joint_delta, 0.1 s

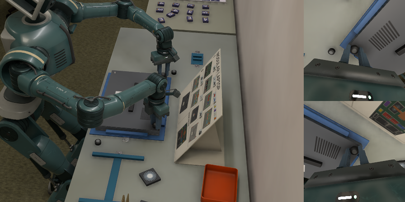R joints 86 31 -93 85 -92 84 -168, 518 -141 48, 0 1 -100, 67 -74 0, 24. L joints 77 40 -80 89 -100 91 167, 511 201 47, 0 0 -100, -88 -48 0, 24. Torso joints 335. Base. Camera 640 -1397 1220, -9 76 -64, 99 13 2

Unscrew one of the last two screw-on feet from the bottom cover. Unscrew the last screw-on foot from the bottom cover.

R500501500503500500504514 L500500500500500500502514
